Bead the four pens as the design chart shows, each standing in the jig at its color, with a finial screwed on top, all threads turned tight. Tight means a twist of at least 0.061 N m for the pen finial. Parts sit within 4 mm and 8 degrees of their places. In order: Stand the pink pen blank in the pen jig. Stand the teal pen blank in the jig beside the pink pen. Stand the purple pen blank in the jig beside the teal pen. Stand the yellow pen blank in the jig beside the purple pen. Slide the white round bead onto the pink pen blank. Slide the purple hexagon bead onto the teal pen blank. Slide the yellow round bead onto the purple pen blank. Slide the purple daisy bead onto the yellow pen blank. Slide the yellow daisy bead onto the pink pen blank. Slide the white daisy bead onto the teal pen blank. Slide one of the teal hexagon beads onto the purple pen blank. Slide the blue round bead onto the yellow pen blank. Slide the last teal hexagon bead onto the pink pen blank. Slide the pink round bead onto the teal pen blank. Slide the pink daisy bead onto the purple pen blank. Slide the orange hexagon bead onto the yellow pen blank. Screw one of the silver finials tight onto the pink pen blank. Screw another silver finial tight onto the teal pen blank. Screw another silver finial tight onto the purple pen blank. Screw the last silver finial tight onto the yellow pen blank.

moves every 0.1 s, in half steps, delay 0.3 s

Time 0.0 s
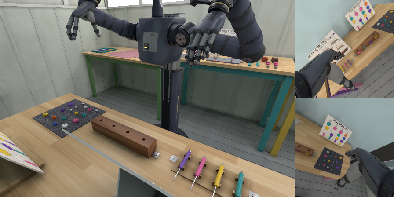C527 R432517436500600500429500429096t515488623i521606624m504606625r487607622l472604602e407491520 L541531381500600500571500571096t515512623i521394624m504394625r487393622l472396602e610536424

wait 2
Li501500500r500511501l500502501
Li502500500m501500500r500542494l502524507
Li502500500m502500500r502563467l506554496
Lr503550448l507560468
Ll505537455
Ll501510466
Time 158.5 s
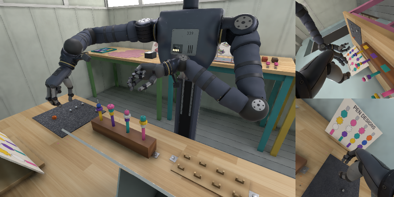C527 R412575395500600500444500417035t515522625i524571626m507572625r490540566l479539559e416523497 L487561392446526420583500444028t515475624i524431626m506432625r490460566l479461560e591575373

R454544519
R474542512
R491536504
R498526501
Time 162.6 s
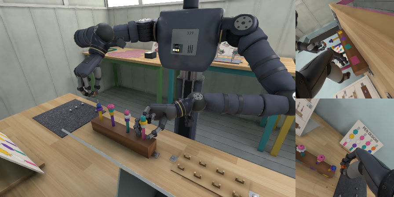C527 R449562384499600500444500417009t514534625i524555626m506559625r490542556l478541551e415523471 L495586354445526420583500444028t515475624i524431626m506432625r490460566l479461560e619568370

hold
hold
hold
R502506499499500498500
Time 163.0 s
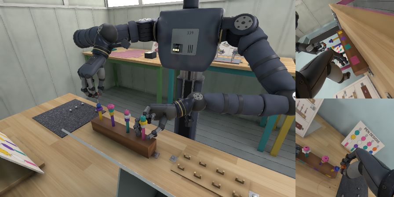C527 R451562383499600500444500417009t514533625i524555626m506560625r490542557l478541552e416523468 L495586354445526420583500444028t515475624i524431626m506432625r490460566l479461560e619568370

R503512498
R502512499
R502510499
R501508502
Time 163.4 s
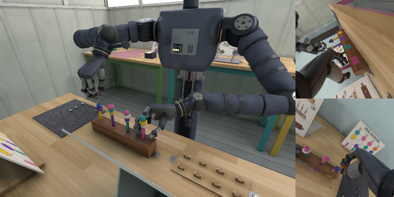C527 R451563383500600500444500417009t514533625i524555626m506560625r490542557l478541552e416524468 L495586354445526420583500444028t515475624i524431626m506432625r490460566l479461560e619568370

R501508502
R500510500
R499512498
R499514498
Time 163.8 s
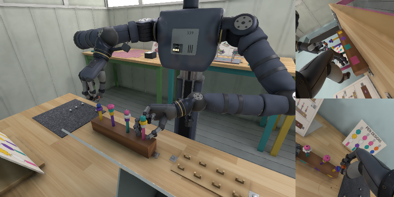C527 R451565383500600500444500417009t514533625i524555626m506560625r490542557l478541552e416525468 L495586354445526420583500444028t515475624i524431626m506432625r490460566l479461560e619568370

R500514500
R500508500
R500502500
hold
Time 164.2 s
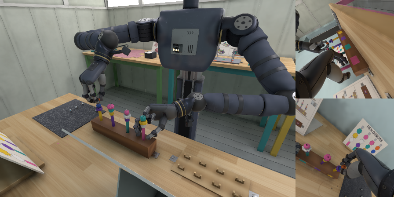C527 R451568383500600500444500417009t514533625i524555626m506560625r490542557l478541552e416526468 L494586354445526420583500444028t515475624i524431626m506432625r490460566l479461560e619568370

hold
Rt500504499i500498499m500498499 Lt500496500i500506500m500505500
R500502500t499500500i500499500m500499500 L501502502
Rt500498500i500502500m500501500 Lt500496501i500506500m500505500
R501498502t500497500i500503500m500503500 L500500500t500496501i500506500m500506500
R501482502t501497500i500505500m500504500 Lt500496500i500506500m500505500
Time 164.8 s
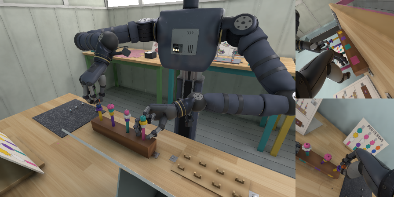C527 R451569383500600500444500417010t514533625i524555626m506560625r490542557l478541552e416526468 L495586354445526420583500444026t515474624i524433626m506433625r490460566l479461560e619568370

R498466504t501494500i500511500m500508500r500500502l500500502 Lt500494500i500507500m500506500
R489458523i500510500m500506500l501498503 Lt500494500i500507500m500506500
R479460546m500503500r500498506l500499502 Lt500494500i499502499m500506500
R469486565l501498503 L500500500499498498500t500499499
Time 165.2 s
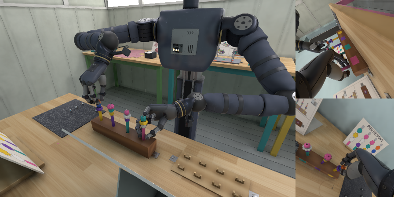C527 R451567383500600500444500417016t514530625i524558626m506563625r490542557l478541552e416526468 L495586354445526420583500444013t515469625i524441626m506440626r490460566l479461560e620568370

R464518576t501500500r500500503l501498503 L500500500t502483494i497512496m499507496r500500499l500499499
R466546572r500500502 L500500500500500500500t504469485i496520492m499513491r500500497l501500497
R469564563r500500502l500500502 Lt506459477i495525489m498518488l501500497
R473574557 Lr500500497l501500497
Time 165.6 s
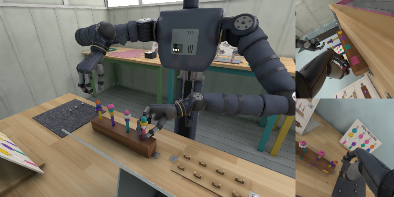C527 R447561392500600500444500417028t514525625i524568626m506568625r490541563l478540555e415522479 L495586354446526420583500444007t515465625i524442626m506445627r490460566l479461560e619569370

R476574555r500500502 L504500505t505462479r500500497l501500497
R478568551l500500501 Lt505465481i495525488r500500497
R481564542 Lr500500497l500500498
R489558528
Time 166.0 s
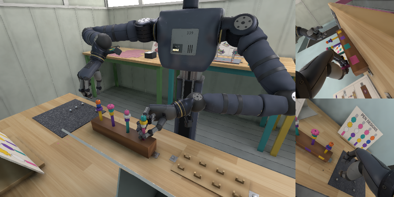C527 R439574406500600500444500417028t515525625i524568626m506568625r490541565l479539558e417522500 L494587353446526420583500444000t515460623i523445626m507449624r490460563l479461557e619568370

R495548516 Lr500499497l500499498
R499536508 L503500510
R501524504 L502500513
R501510502 Lm498515491r499499499l500499499
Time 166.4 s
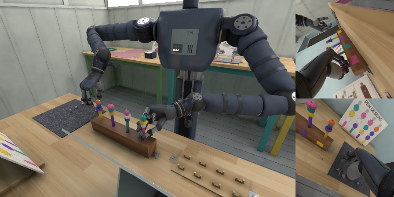C527 R435589415500600500444500417028t515525625i524568626m506568625r490541566l479539559e419521509 L494587353446526420583500444000t515459623i524445626m507449624r490460559l479461554e619568370

L504498515
hold
R501498502 L504498515t506465480r500499499l500499499
hold
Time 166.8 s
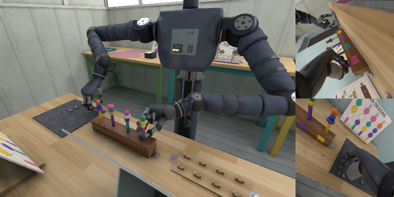C527 R435595416500600500444500417028t515525625i524568626m506568625r490541566l479539559e419522509 L494587353446526420583500444000t515460623i524445626m506449624r490459557l479460552e619569370

hold
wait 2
R504498505
R504496505
hold
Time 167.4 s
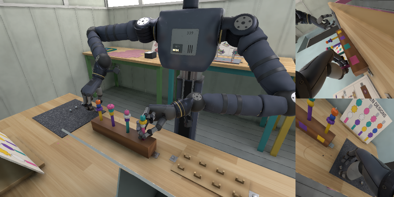C527 R435595416500600500444500417028t515525625i524568626m506568625r490541566l479539559e419522509 L494587353446526420583500445000t514460623i524445626m505449624r490458556l478458551e619569370

hold
hold
R502512503t500507500i500494500m500495500
R502522503
R502520503498498501500t500507500i500493500m500495500
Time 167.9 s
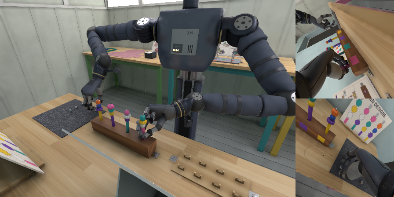C527 R435594416500600500444500417028t515525625i524568626m506568625r490541566l479539559e419522509 L494587353446526420583500445000t514460623i524445626m505449624r490458556l478458551e619569370

R502512503t500506500i500493500m500495500
R502504503t500506500i500493500m500495500 Lt505465480i494525487m500513491r500499500
R502500503t500506500i500493500m500495500
Rt500507499i500493499m500495500
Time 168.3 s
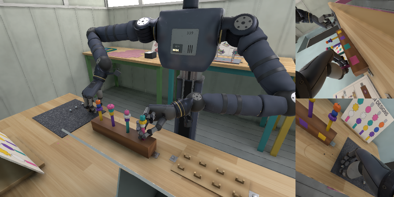C527 R435598416500600500444500417016t515532625i524562626m506563625r490541566l479539559e419523508 L494587353446526420583500444000t514460623i524445626m505449624r490458556l478458551e619569370

Rt500502499i499498499m500497500
Rt501508497i499496498m500497498r500500499
Rt501513496i498494498m500496497r500500497l500501498
R501496504t501514496i498493498l501501497
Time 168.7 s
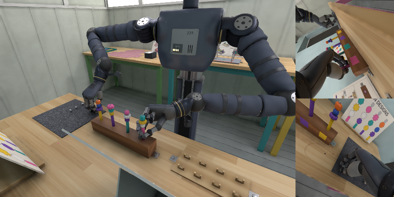C527 R435599416500600500444500417006t515536626i525555627m506558626r490541566l479539559e419523508 L494587353446526420583500444000t514460623i524445626m505449624r490457556l478458551e619569370

R501488502m500495498r500500497
R501472502r500500497l501501498
R504454502500498500500l500500498
R512434493498488501500m500494497r500500497l500500498
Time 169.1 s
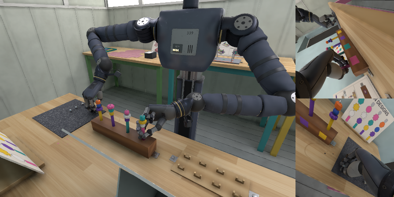C527 R435599416500600500444500417004t515537625i524555626m506558625r490541564l478539558e419523508 L494587353446526420583500445000t514460623i524445626m505449624r490457556l478458551e619569370

R521418482498476501500
R533410473498472501500t502512496r499500497l500501498
R541410465498470501500 Lt505466481m500513492
R546412458497468500500
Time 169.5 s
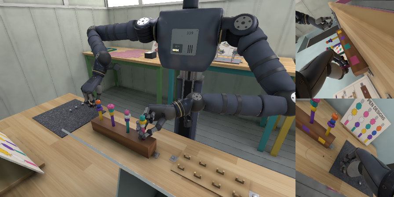C527 R436589415499600499448499415004t515538625i524555626m506558625r491541561l479540555e420521510 L494587353446526420583500445000t514460623i524445626m505449624r490457556l478458551e619569370

R548416454497470500500r500501498l500501498
R555434447498470501500e479500428
R565454437498468501500
R572474429497470500500r500502499
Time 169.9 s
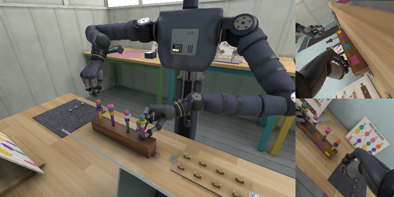C527 R444570407499600498469498405004t515538625i524555626m507558625r490541558l478541553e418520506 L494587353446526420583500445000t514460623i524445626m504450624r490457556l478458551e619569370

R575490427497470500500
R576498428498470501500
R576498428496470501500
R575498427496470501500 Li493526486m501512493
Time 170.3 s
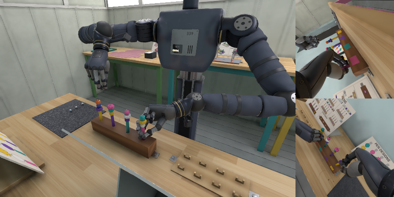C527 R455559395499600496489496401004t515538625i524555626m507558625r490542556l478541551e415521486 L494587353446526420583500445000t514460623i524445626m504450624r490457556l478458551e619569370

R574500428496470501500
R573498431496470501500e529502409
R568498437497474500500e529500421
R556498448497480500500
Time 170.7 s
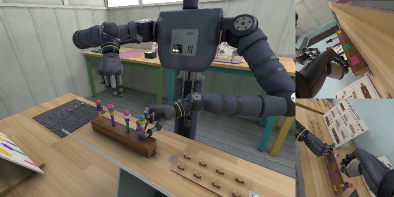C527 R474559376500600495515495401004t515538625i524555626m507558625r490543556l478542551e417524462 L494587353446526420583500445000t514460623i524445626m504450624r490457556l478458551e619569370

R545498459497486500500
R533498471
R524498482
R512496493498500501500
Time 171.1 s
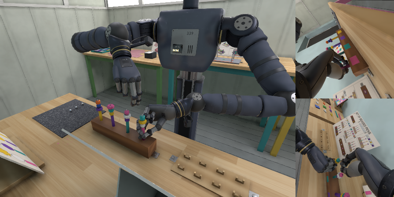C527 R487560363501600494533494406004t515538625i524555626m507558625r490543556l478542551e424525444 L494587353446526420583500445000t514460623i524445626m502451623r490457556l478458551e619569370

hold
hold
hold
R504508505500496500500t503512496m499493497 Lt504466481i493527485
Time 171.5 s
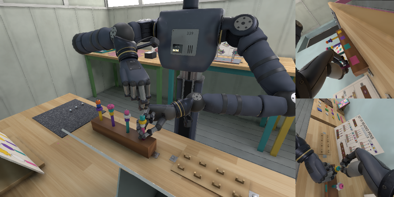C527 R494559356501600494537494408004t515538625i524555626m507558625r490543556l478542551e427525438 L494587353446526420583500445000t514460623i524445626m502451623r490457556l478458551e619569370

R504518505498492501500
R502518503498488501500
R502514503500488500500
R502510503500494500500
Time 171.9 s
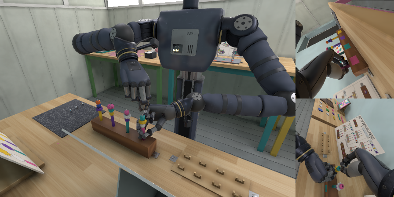C527 R494561356501600493540493408004t515538625i524555626m506558625r490543556l478542551e427525438 L494587353446526420583500445000t514460623i524445626m502451624r490457556l478458551e619569370

R502506503
R502502503
R502502503
hold
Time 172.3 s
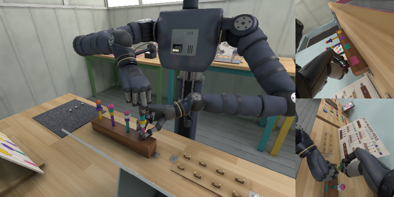C527 R494564356501600493545493411004t515538625i524555626m506557625r490543556l478542551e427527439 L494587353446526420583500445000t514460623i523445626m502451624r490457556l478458551e619569370

R505500504500504500500 Lt503466482i493528485
R505500504499524498500
R504500502500548497500
R504500502502572496500
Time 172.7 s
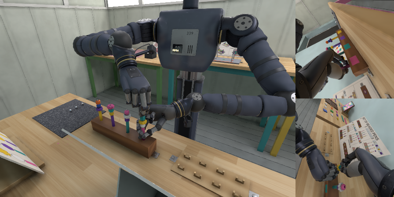C527 R494565356501600493545493411004t515538625i524555626m506557625r490543556l478542551e427528439 L494587353446526420583500445000t513460623i523446626m502451623r490457556l478458551e619569370

R506500501501590494500
R506500501501600494500
R504500502501604494500
R506500501501604494500e562470426
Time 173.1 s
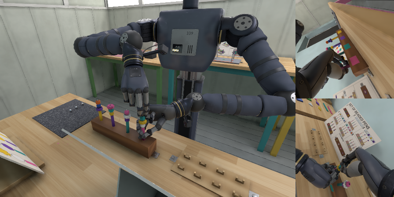C527 R494565356501600493504493400003t515538625i524554626m506557625r490543556l478542551e429528436 L494587354446526420583500445000t513460623i524446626m502451624r490457556l478458551e619569370

R506500501504604495500e564430428 Li492529484m502512493
R503500500504604495500e572420432
R503500500502604496500e577420443 Lm501510494
R501500502502606496500e575424454 Lm499507495
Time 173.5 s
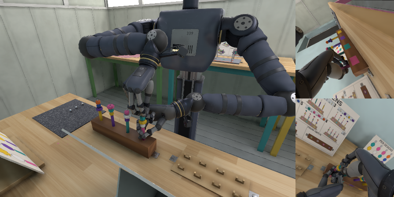C527 R494565356502600493432496427003t515538625i524554626m506557625r490543556l478542551e440527422 L494587354446526420583500445000t513460623i524446626m503451624r490457556l478458551e619569370

R500500503502606493500e573434464
R500500503502604493500t501512497m500495498e569444472
R500498503502604493500e557482475
R501500504502604493500
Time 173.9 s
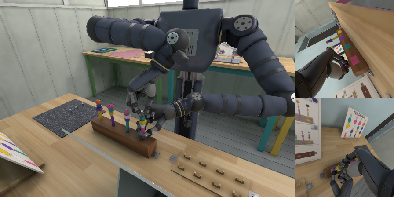C527 R494565355501600493400501498003t515538625i524554626m506557625r490543556l478542551e456509410 L494586353446526420583500445000t514460623i524446626m507450624r490457556l478458551e618569370

R501500504502602493500e531516485
R501500504502602493500e521506492
R502500506500602493500
R502500506500602493500
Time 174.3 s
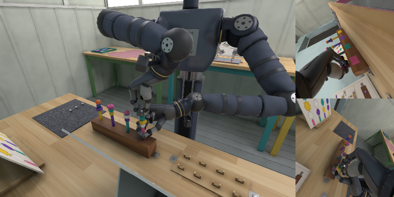C527 R494565355501600494429505570004t515537625i524554626m506557625r490543556l478542551e468505405 L494586353446526420583501445000t514459623i524446626m507450624r490457556l478458551e618569370

R502500506501602492500e470516510
R502500506501602492500
R502500506501604492500
R503500508501604492500
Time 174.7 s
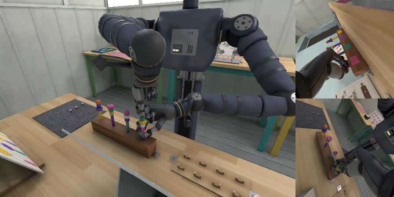C527 R493565355501600493490507599004t515537625i524554626m506557625r490543556l478542551e469508404 L494586353446526420583501445000t514460623i524446626m507450624r490457556l478458551e619569370

R503500508500602493500e413498554
R505500506498602491500e412494563
R505500506498604491500e415492570
R504500505498604491500
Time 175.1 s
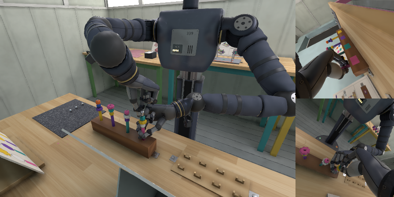C527 R493565356501600494571504570004t514537625i524553626m506557625r490543556l478542551e455510411 L494586353446526420583500444000t514460623i524446626m507450624r490457556l478458551e619569370

R504500505498602491500
R505500506500598493500t503513496i499495498 Lt503467482i492529483
R505500504500592493500
R505500504498582494500
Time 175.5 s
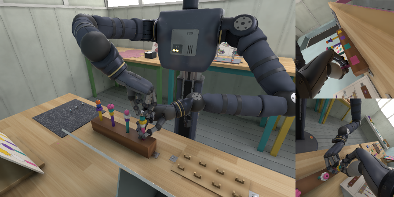C527 R493565356501600493600500508003t514537625i524553626m506557625r490543556l478542551e438507425 L494586353446526420583500445000t514460623i524446626m507449624r490457556l478458551e619569370

R506500505498570494500
R505500504499546496500
R505500504499520498500
hold
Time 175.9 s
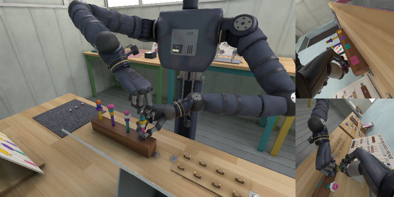C527 R493565356501600494581496441003t514538625i524554626m506558625r490543556l478542551e432495436 L494586353446526420583500445000t514460623i524446626m507450624r490457556l478458551e619569370

hold
Rt503512496
R502496503500492503500t501506498i499498499m500497499
R501494502500484503500t500499500i500501500m500501500
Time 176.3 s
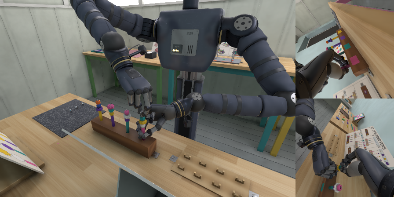C527 R494565356502600493566494425003t514538625i524554626m506558625r490543556l478542551e436485436 L494586353446526420583500445000t514460623i524446626m507450624r490457556l478458551e619569370

R500494500500468503500t500498500i500501500m500502500
R501494502500448503500t500498500i500502500m500503500
R501496502498428504500t500497500i500503500m500504500
R501496502498414507500t500492499i500509499m500508500r500498502l500499502
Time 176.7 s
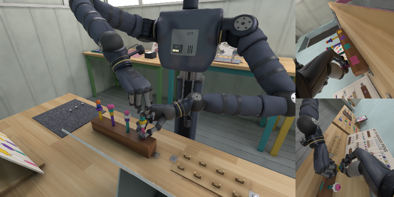C527 R493565356501600493573495431006t515536625i524555626m506558625r490543556l478542551e434488437 L494586353446526420583501444000t514460623i524446626m507450624r490457556l478458551e619569370

R503498500498404507500t500493499i500510499m500506500r500497504l500499503
R506498501499400506500t500496499i499507499m500501500r500498506l501497504
R507498502500398507500i499502500l501499505
R505498504499396508500r500500503
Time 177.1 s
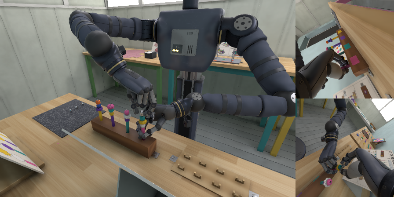C527 R493565356501600493598498482018t515530625i524561625m506565625r490542557l478541552e432504432 L494586353446526420583500445000t514460623i524446626m507450624r490457556l478458551e619569370

R504498502499398508500i500499500m501500500r500500502l500500503
R504498502500398510500t500501500r500500502
R505496504498398511500i500499500r500500502l500500502
R505496504497398510500r500500502 Lt504467482m498508496
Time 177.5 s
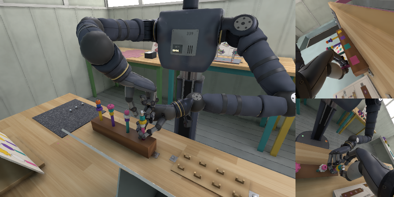C527 R493565356503600493587501549022t515528624i523566625m506565625r490540562l479539557e446510417 L494586353446526420583500445000t514460623i524446626m507450624r490457556l478458551e619569370

R504496502497396510500
R502496503498396511500r500500501e550472483
R504496505498398511500
R504496505497398510500e510476500
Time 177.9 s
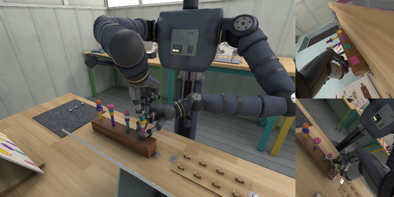C527 R494565355503600493528506596021t515529624i523565625m507565625r490540565l478539559e463509407 L494586353446526420583501444000t514460623i524446626m507450624r490457556l478458551e618569370

R504498505497398510500e492492503
R501498504497398510500
R502496503499398508500e482456516
R504496505499400508500e479442523
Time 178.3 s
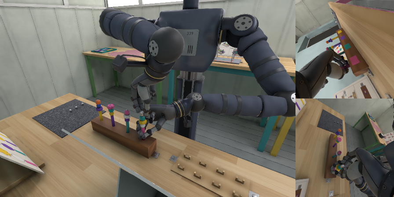C527 R494565356502600494443506582021t515529624i523565625m507565625r490540566l478539559e470504405 L494587353446526420583500444000t514460623i524446626m505450624r490457556l478458551e618569370

R502496506498400507500
R502498506499398506500
R501498504499398508500e443482537
R501496504499400508500
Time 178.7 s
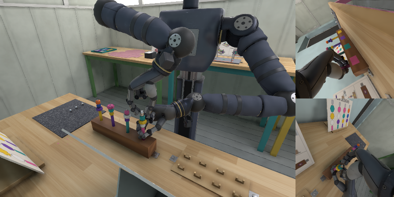C527 R494565356501600493401502517021t515529624i523565625m507565625r490540566l478539559e466496408 L494587353446526420583501444000t514460623i524446626m505450624r490457556l478458551e619569370

R502498506499400506500
R501498504499400506500
R501496504498400507500
R501498504498398507500
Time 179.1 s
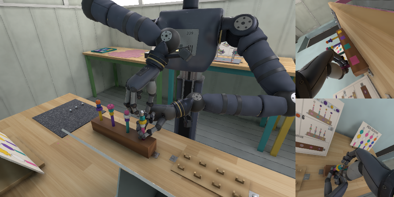C527 R494565356501600494419497442021t515529624i523565625m507565625r490540566l478539559e454491416 L494587353446526420583500444000t514460623i524446626m505450624r490457556l478458551e619569370

R500498503499400506500e442506563
R498498504499404506500e461492554
R498496501498414504500
R500496500498430501500
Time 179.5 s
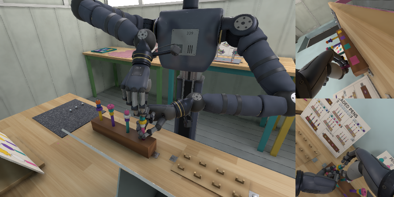C527 R494565356500600494484494401021t515529624i523565625m507565625r490540566l478539559e438491429 L494587353446526420583500444000t514460623i524446626m505450624r490457556l478458551e619569370

R499496498498458501500
R500496500499484498500
hold
hold
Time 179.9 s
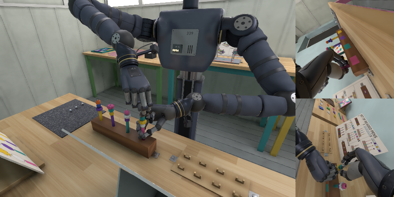C527 R493565356500600493542493410021t515529624i523565625m507565625r490540566l478539559e433489437 L494587353446526420583500444000t514460623i524446626m505450624r490457556l478458551e619569370

R501498502501506502500t500501500i500499500m500498500
R503500500500508503500t500504500i500496500m500495500
R503498500498506501500t500504500m500495500
Rt500504500i500496500m500495500
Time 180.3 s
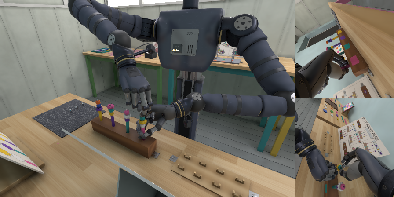C527 R493565356502600493545493411021t515529624i523565625m507565625r490540566l478539559e432490438 L494587353446526420583500444000t514460623i524446626m505450624r490457556l478458551e619569370

Rt500504500i500496500m500495500
Rt500504500i500496500m500495500
Rt500504500i500495500m500494500
R504498505500504500500t500501500i500499500m500499500
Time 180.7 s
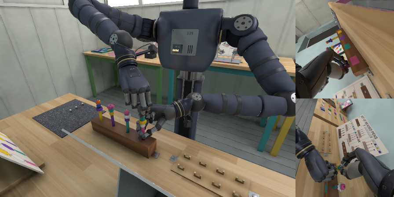C527 R493565356501600493542493409011t515534624i523560625m507559625r490540566l478539559e433489437 L494587353446526420583500444000t514460623i524446626m505450624r490457556l478458551e619569370

R504500505502524499500t501505498i499498499m499498498
R504500505502548496500t501510496i499496498m499496497r500500497l501500497e504508489
R504500505502572496500t502513496i499494498m499493497e505528476
R505498504501592494500i499494498r500500497 Lt504468483m500508495
